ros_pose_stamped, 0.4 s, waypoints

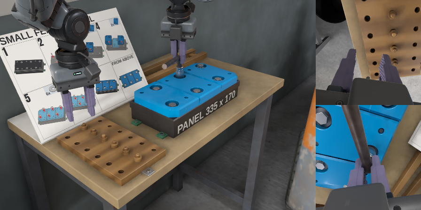R 219 -63 130, 3 -7 -100, 89 45 -1, 13. L 205 315 112, 0 0 -100, -34 -94 0, 40. Base. Camera -400 700 511, 60 -64 -48, -74 -68 -1
right_pose: {position: {x: 0.2191, y: -0.0634, z: 0.1301}, orientation: {x: 0.523, y: 0.852, z: -0.023, w: 0.030}}
right_gripper: {position: 0.0131}
left_pose: {position: {x: 0.2055, y: 0.3151, z: 0.1120}, orientation: {x: -0.985, y: 0.175, z: 0.000, w: 0.000}}
left_gripper: {position: 0.0399}
base: {forward: 0.0000, left: 0.0000, turn_left: 0.000}

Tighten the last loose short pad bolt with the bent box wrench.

right_pose: {position: {x: 0.2232, y: -0.0719, z: 0.1308}, orientation: {x: 0.572, y: 0.820, z: 0.004, w: -0.012}}
right_gripper: {position: 0.0000}
left_pose: {position: {x: 0.2043, y: 0.3155, z: 0.1123}, orientation: {x: -0.984, y: 0.177, z: 0.001, w: 0.000}}
base: {forward: 0.0000, left: 0.0001, turn_left: 0.000}
